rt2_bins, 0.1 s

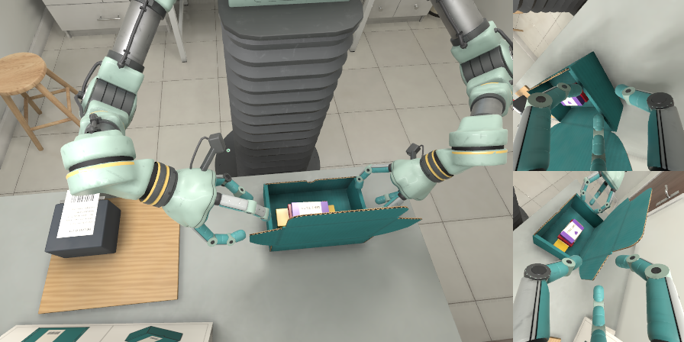R 552 -133 233, 13 75 -65, 97 5 25, 58, tips 0 -37 147, 32 19 147, -32 19 146. L 485 160 77, 1 -48 -88, -1 88 -48, 58, tips 0 37 146, 32 -18 146, -32 -18 147. Base. Camera 708 -139 697, -46 5 -89, 10 100 1

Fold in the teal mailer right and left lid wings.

0 130 137 126 130 123 130 151 128 128 128 128 128 128 128 128 128 128 128 128 128 128 128 155 128 128 128 128 128 128 128 128 128 128 128 128
